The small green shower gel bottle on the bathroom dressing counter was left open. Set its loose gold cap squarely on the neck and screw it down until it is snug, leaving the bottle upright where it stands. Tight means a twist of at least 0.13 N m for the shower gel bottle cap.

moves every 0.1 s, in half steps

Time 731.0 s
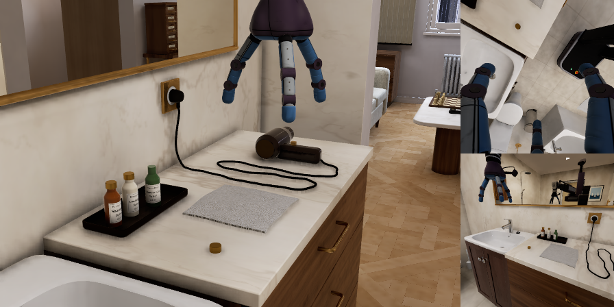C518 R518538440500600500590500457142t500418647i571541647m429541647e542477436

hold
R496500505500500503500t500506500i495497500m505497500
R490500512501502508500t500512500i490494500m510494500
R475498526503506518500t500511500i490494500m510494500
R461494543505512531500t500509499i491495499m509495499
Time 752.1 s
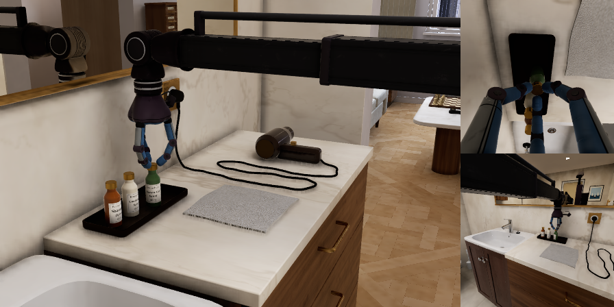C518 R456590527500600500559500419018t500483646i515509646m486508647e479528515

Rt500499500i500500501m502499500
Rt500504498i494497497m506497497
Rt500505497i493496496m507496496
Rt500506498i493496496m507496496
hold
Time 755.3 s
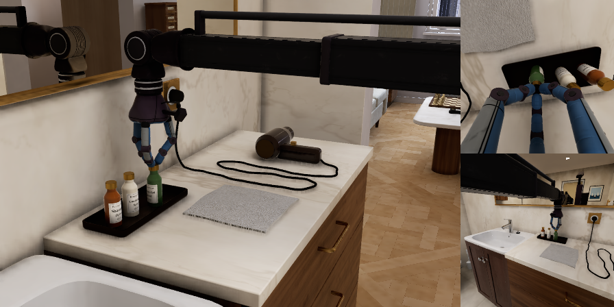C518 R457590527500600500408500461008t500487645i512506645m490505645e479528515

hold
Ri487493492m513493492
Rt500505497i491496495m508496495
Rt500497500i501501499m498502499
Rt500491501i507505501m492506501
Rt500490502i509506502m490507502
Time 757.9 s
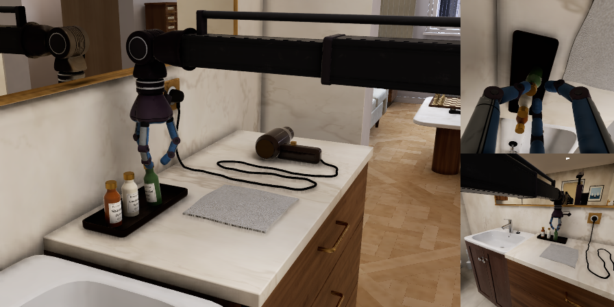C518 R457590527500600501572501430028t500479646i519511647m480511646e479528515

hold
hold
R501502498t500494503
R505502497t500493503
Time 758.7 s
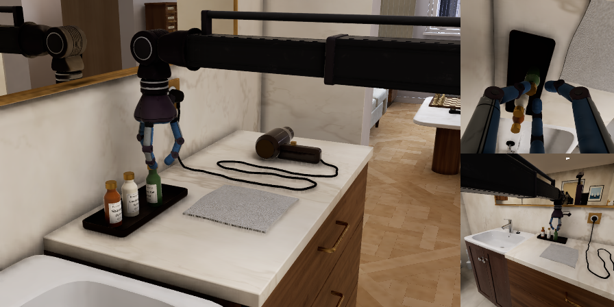C518 R460590526500600501572501431028t500479646i519511647m480511646e482528514

R504502498
hold
hold
Rt500492502
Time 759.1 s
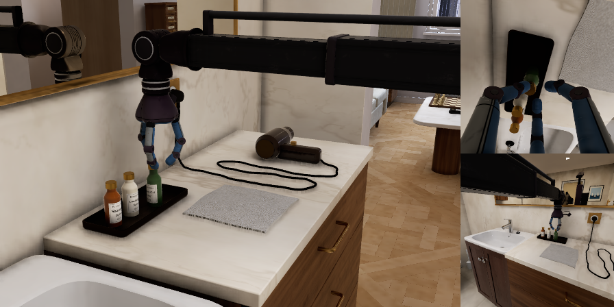C518 R460590526500600501572501431029t500478647i519511647m480511646e482528514

hold
hold
hold
R497498500
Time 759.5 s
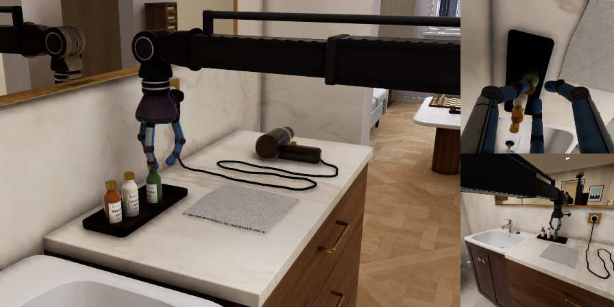C518 R460590526500600501572501431030t500476646i519511647m480511646e482528514

R497494500t500495503
R497492500
Rt500497502
Rt500499501
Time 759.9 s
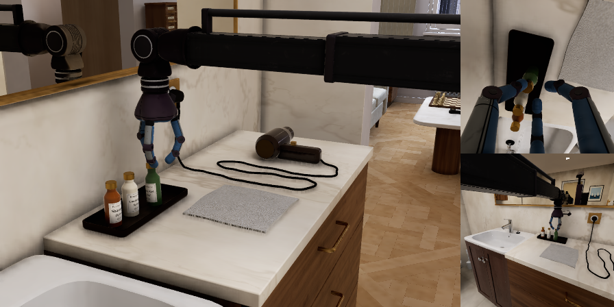C518 R460589526500600500572500431032t500472649i519511647m480511646e482527514

Rt500501500
Rt500502499
Rt500502499
Rt500502499
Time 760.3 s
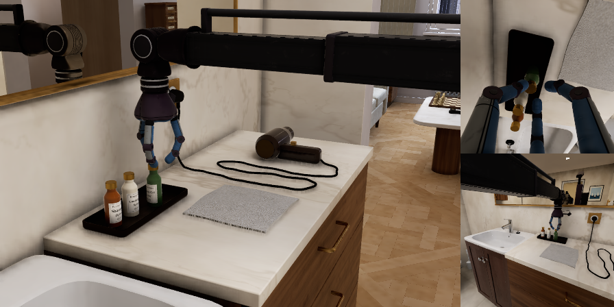C518 R460589526500600500572500431031t500475648i519511647m480511646e482527514

Rt500502499
Rt500502499
Rt500502499
hold
R497500500
R490500502
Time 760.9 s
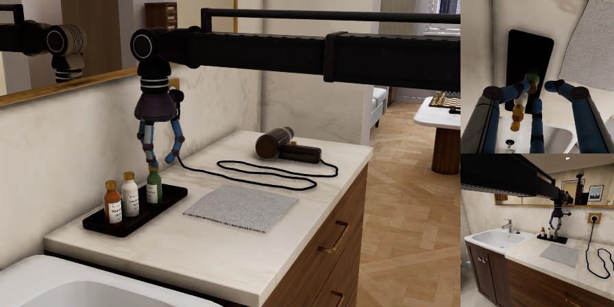C518 R460589526500600500572500431029t500477647i519511647m480511646e482527514

R483500504
R480500504
R483500504
hold
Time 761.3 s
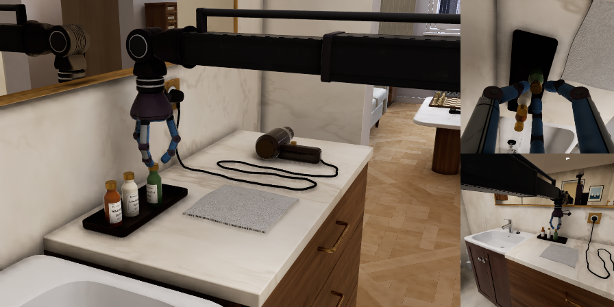C518 R457589527500600500572500431029t500477647i519511647m480511646e479527515

R494500500
hold
hold
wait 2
R500504500
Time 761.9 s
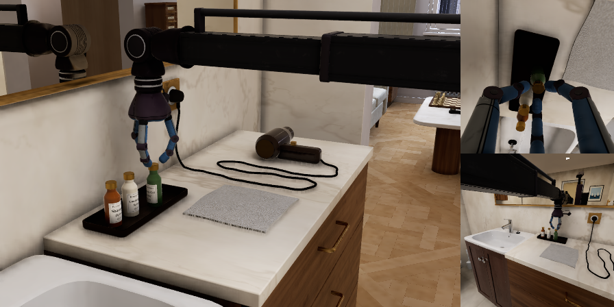C518 R457589527500600500572500431029t500477647i519511647m480511646e479527515

R500508500
R500510500
hold
hold
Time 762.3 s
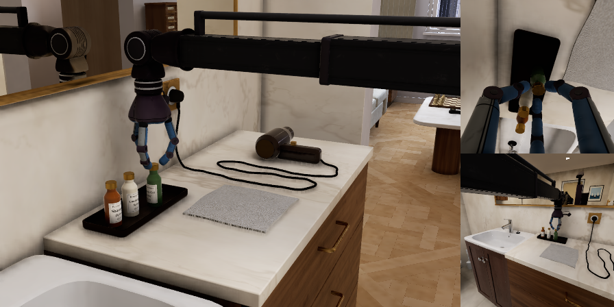C518 R457590527500600500572500431029t500477647i519511647m480511646e479528515

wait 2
Rt500505500i496497500m504498500
hold
Rt500505500i496497500m504498500
Rt500505500i495497500m504498500
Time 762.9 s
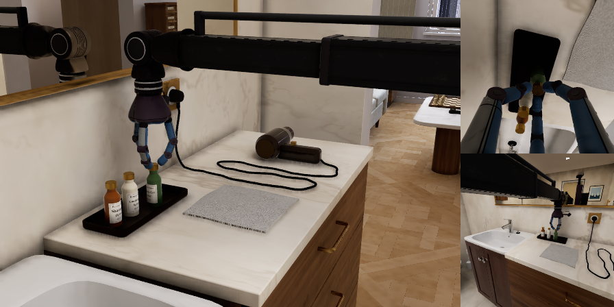C518 R457590527500600500572500431020t500482647i516509647m484509647e479528515

Rt500505500i495498500m504498500
Rt500501500i499500500m501500500
Rt500504498i493496496m506496497
Rt500505497i492495495m507496496
hold
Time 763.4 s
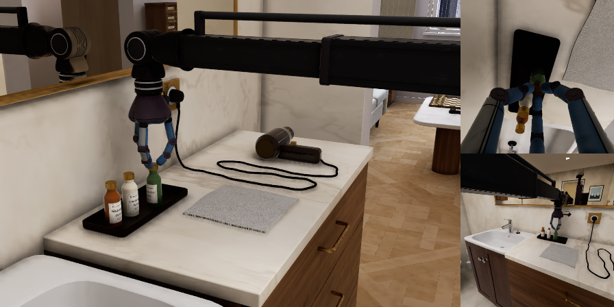C518 R457590527500600500572500431015t500485646i514508646m486508646e479528515

Rt500504498i494497497
hold
Rt500503499i494497498m506497498
Rt500504498i493497497m507497497
Rt500504498i492496496m508496496
Rt500504498i491496496
Rt500505498i490495495m510495495
Ri489495494
Rt500506497i488494494m512494494
Rt500507497i487494493m513493493
Rt500508496i486493492m514493492
R499506502
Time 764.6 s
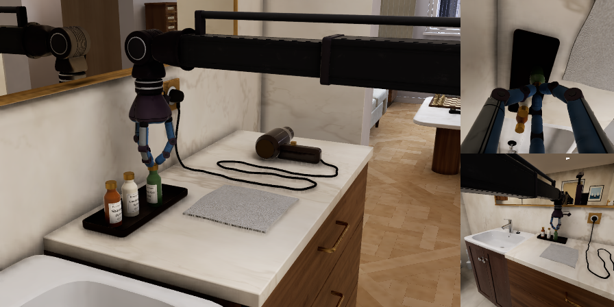C518 R457590527500600500572500431009t500489644i512506645m488506645e479528515

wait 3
R496506502500500500500
hold
hold
R496506502500532500500
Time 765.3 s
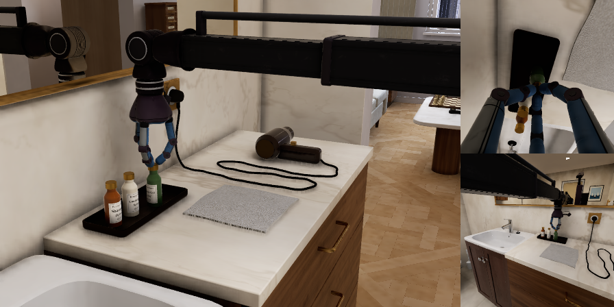C518 R457590527500600500572500431009t500489644i512505645m488506645e479529515

R496506502500566500500
R497506503500596500500
R499506502498608499500
R499506502498610499500
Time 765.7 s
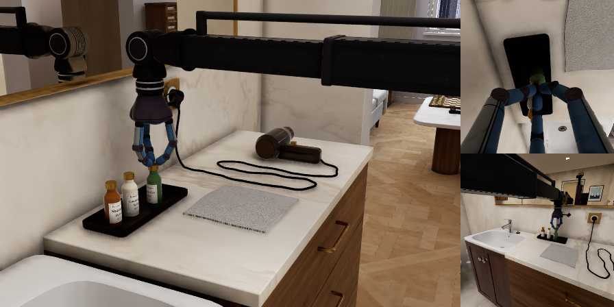C518 R457590527500600500540501408009t500489644i513505645m488506645e479529515

R496506502498612499500
R496506502500612500500
R496506502500612500500
R497504500500612500500
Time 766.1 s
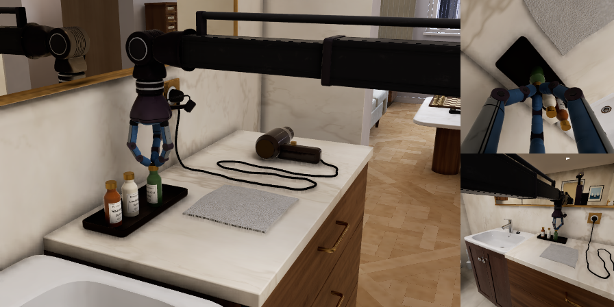C518 R457590527500600500481500402009t500489644i513505645m488506645e479529515

R499504502498612499500
R499504502498612499500
R497504503498612499500
R497504500500614500500
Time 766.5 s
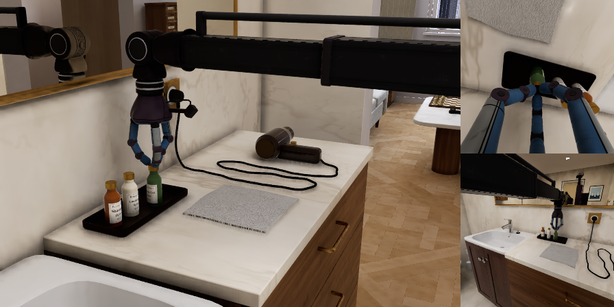C518 R457590527500600500429500429009t500489644i513505645m488506645e479529515

R497504500500614500500
R497504500500614500500
R499504502500612500500
R499504502500612500500
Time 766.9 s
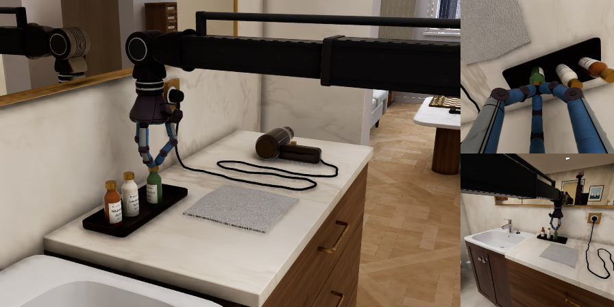C518 R457590527500600500402500482009t500489644i513505645m488506645e479529515

R499504502500612500500
R497504500500612500500
R497504500500612500500
R497504500500612500500
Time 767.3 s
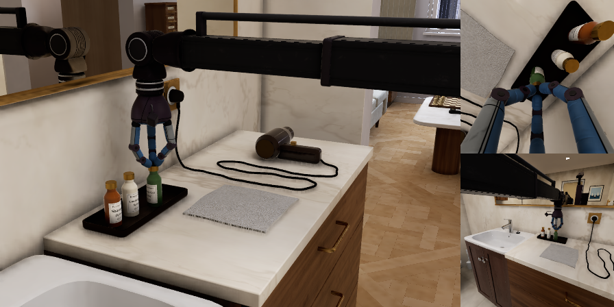C518 R457590527500600500409500541009t500489644i513505645m488506645e479529515

R497502500500608500500
R497502500500580500500
hold
hold
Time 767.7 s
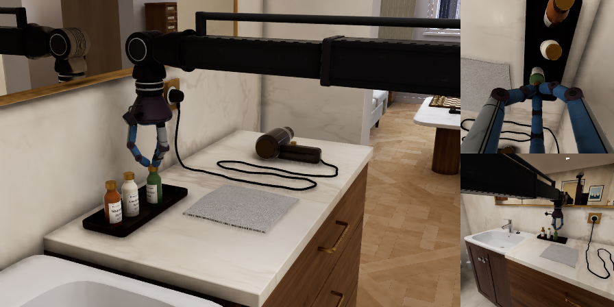C518 R457590527500600500437500578009t500489644i513505645m488506645e479529515

hold
hold
hold
hold
R499506502
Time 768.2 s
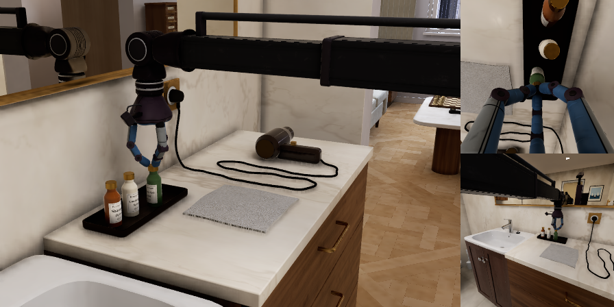C518 R457590527500600500439500579009t500489644i512505645m488506645e479529515

R499508502
R499510502
hold
hold
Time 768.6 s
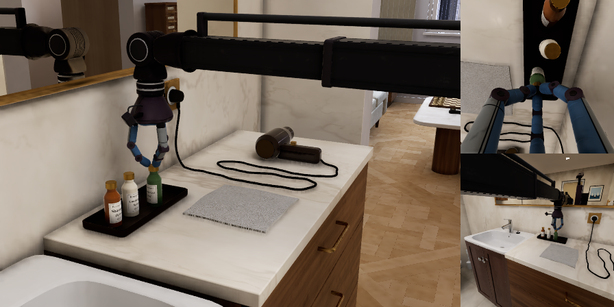C518 R457590527499600500439499579009t500490644i513506645m488507644e479530515

hold
R496508502
R496508502498508499500
R493508502498530499500
R492508503498554499500
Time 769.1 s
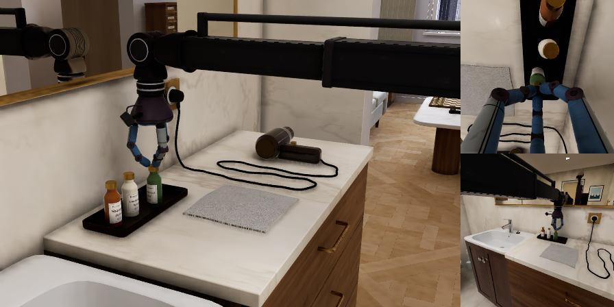C518 R457590527499600500445500584009t500490644i513506644m488507644e479530515

R492508503500570497500
R493508502500498500500
hold
hold
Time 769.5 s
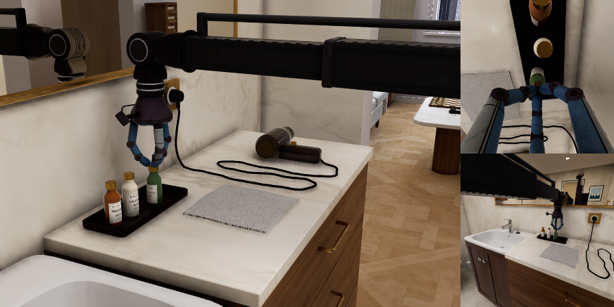C518 R457591527499600500451500587009t500490643i512506644m488507644e479530515

hold
hold
hold
R495506503
hold
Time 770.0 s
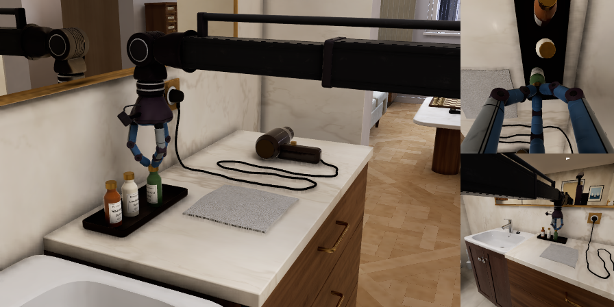C518 R457591527499600500448499585009t500490643i512506644m487507644e479530515

hold
hold
R492506503498526499500
R492506503498554499500
R490506505498578499500
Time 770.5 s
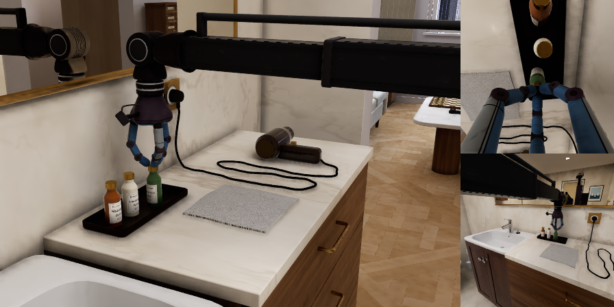C518 R457590527499600500457500590009t500490644i513506644m488507644e479530516

R492506503500588500500
R492506503500592500500
R492506503500592500500
R492506503500592500500
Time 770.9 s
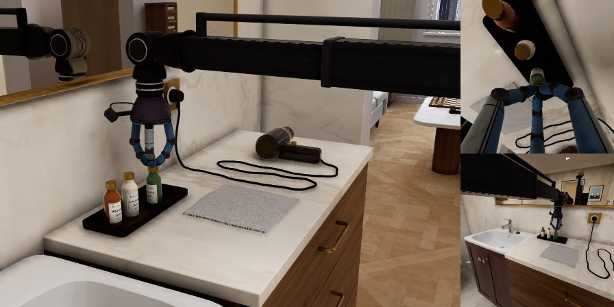C518 R457591527499600500503501600009t500490644i513506644m488507644e479530516

R492506503500588500500
R493504502500564500500
R493504502500538500500
hold
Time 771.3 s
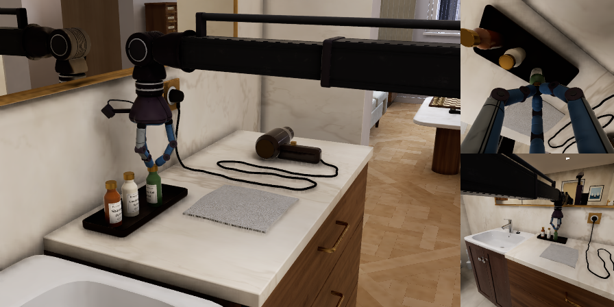C518 R457591527499600500540501592009t500489644i512506645m488507644e479530516

hold
hold
R495506503
hold
hold
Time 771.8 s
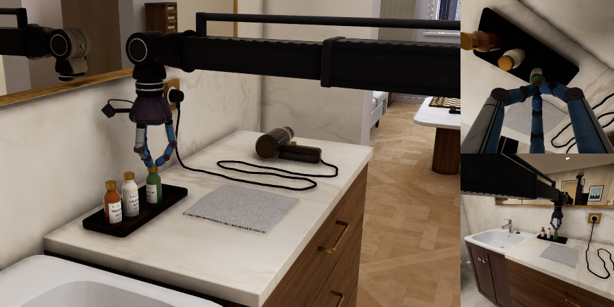C518 R457591527499600500542501591009t500489644i512506645m488507644e479530516

R495508503
hold
hold
hold
R493508502501524498500
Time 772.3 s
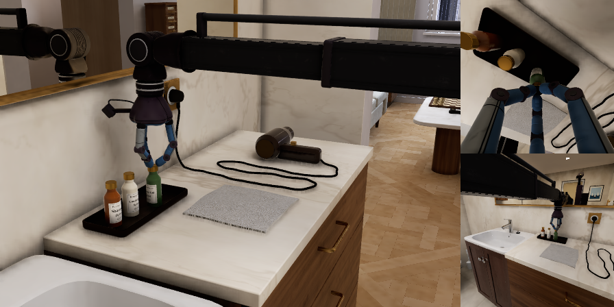C518 R457591527499600500542501591009t500489644i512506645m488507644e479530516

R493508502500548497500
R492508503500570497500
R492508503498578499500
R492508503500580500500
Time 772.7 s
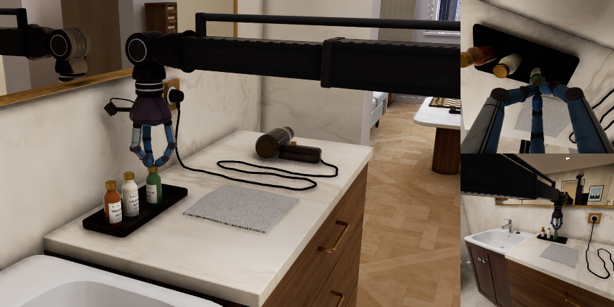C518 R457591527500600500567500575009t500489644i513505645m488507644e478530516

R493506502500582500500
R495506503500582500500
R492506503498578499500
R492506503498558499500
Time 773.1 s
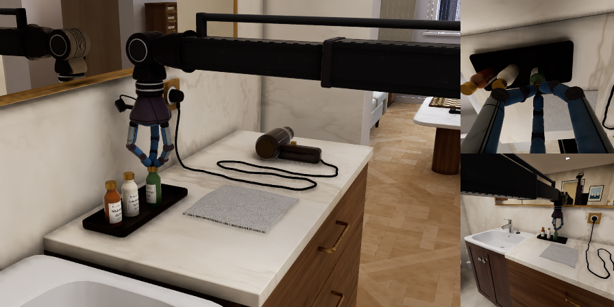C518 R457591527499600500591501540009t500490644i514504645m490508644e479530515

R493508505
hold
hold
hold
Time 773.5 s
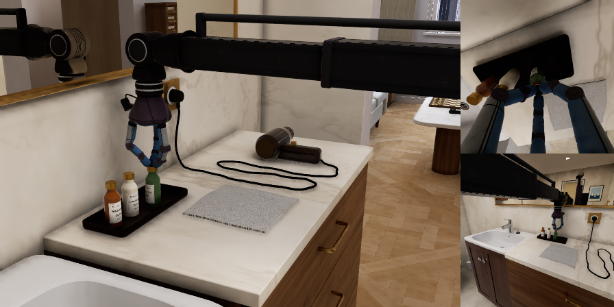C518 R457591527499600500596501527009t500490643i515504645m490509644e478530515

hold
R496506505500486497500t500504498i487497495m507493496
R496506505501472498500t500502500i490498497m504495498
R496506505501470498500t500500501i492500498m502496499
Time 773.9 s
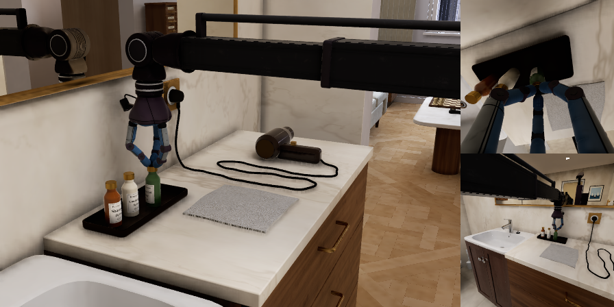C518 R457591527499600500595501532009t500489643i514504644m489508644e478530515

Rt500499501i495500499m501498500
R497506503498492499500t500498502i496501500m501499501
Ri498501501m500500501
R497506503t500497502
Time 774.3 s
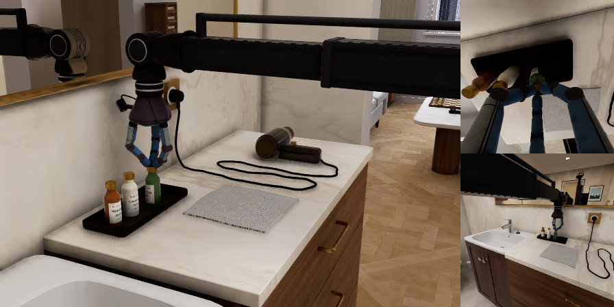C518 R457591527499600500592501540009t500489644i513505644m488507644e479530515

Ri499502501m499500501
Rm499501501
R497502503
R497498503m499501502
Rt500497503i500502502
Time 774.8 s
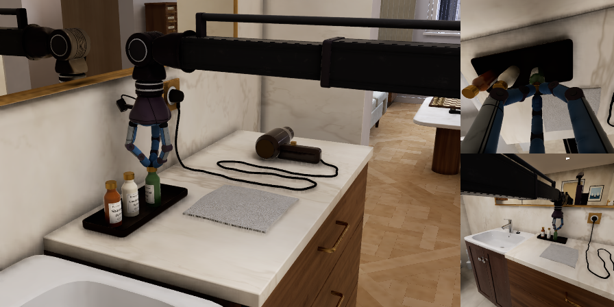C518 R456591527499600499592501540010t500489644i513505644m488507644e479530516

R497498503
hold
Rm498501501
Rm499501501
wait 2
R499500502
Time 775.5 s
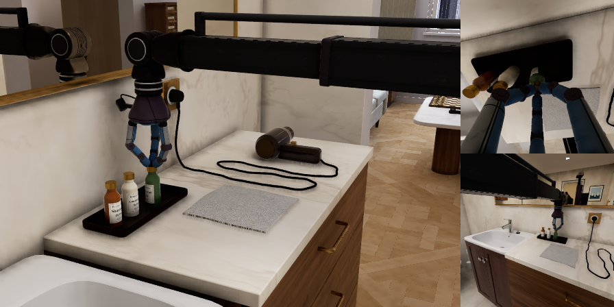C518 R456590527499600499592501540009t500489645i512505645m488507645e479529516

R499492502e500490500
R499480502e500478500
R499472502e500472500
Rt500498501i501501501
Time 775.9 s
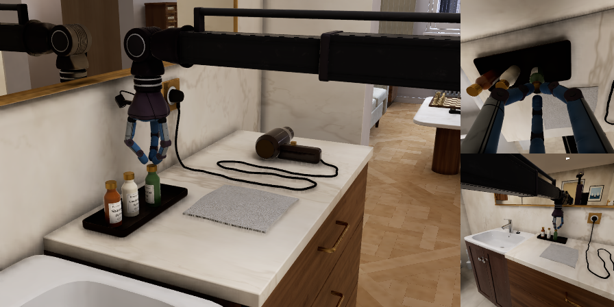C518 R456588527500600499592501540012t500486646i512507646m487507646e478527516

hold
R500496500t500499500i501501500
hold
hold
hold
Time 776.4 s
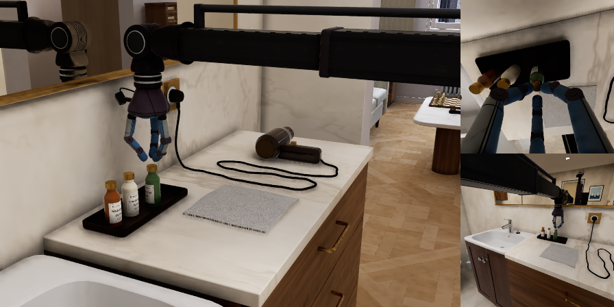C518 R456587527500600500592501540014t500485647i513507646m487507646e478525516

R510498495503500503500t500498500i502501500m498501501
R523498488505500507500t500492500i506504500m493504501
R548496475510500516500t500487500i511507500m488507500
R571494464513500525500t500484500i514509500m485508500
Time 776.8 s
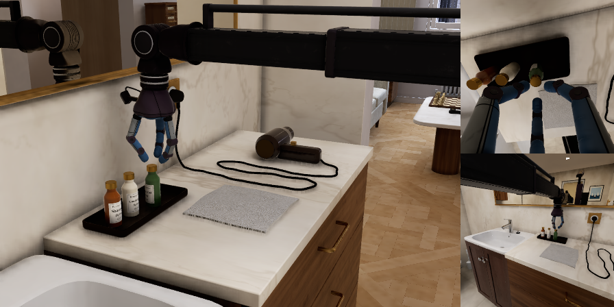C518 R460586525495600503592504540033t500475647i521512646m479512646e483525513

R594490452517500533500t500485500i514508500m486508500
R611484445518500540500
R620478440522500542500
R625472438523500544500
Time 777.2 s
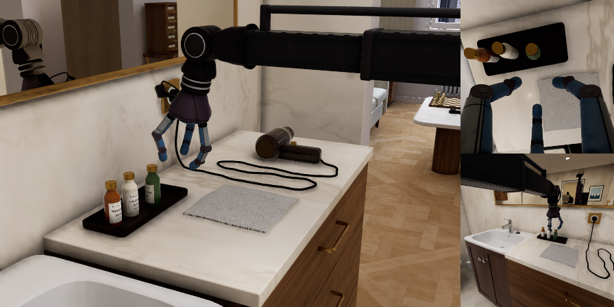C518 R476584517475596513589518541058t500462647i532518646m468518647e509525499

R616468442522500542500m499501500
R604466447518500537500
R579470460515500529500
R556478472510500519500
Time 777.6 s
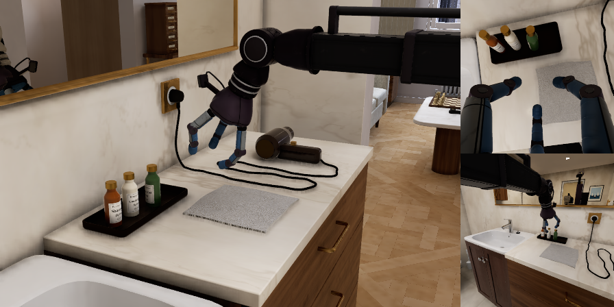C518 R491579509457588523585530544059t500462647i532519646m467519647e537525484

R532488485506500511500
hold
hold
hold
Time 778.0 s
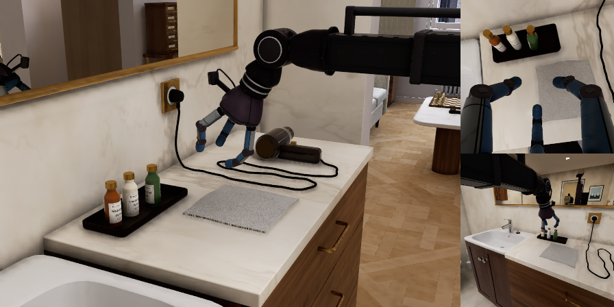C518 R494578508455586525584532544059t500462647i532519646m467519647e543525480

hold
hold
hold
hold
